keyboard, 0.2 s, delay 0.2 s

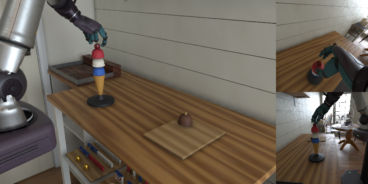R -183 202 1122, 11 90 42, 95 3 -30, 46, tips 17 16 124, 27 75 125, 6 77 126, -10 42 58, -22 40 53. Camera 493, 0 36 93, 100 1 0

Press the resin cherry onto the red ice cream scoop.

> a9 r9 s38 z15 ring 0 0 2 little 0 0 1
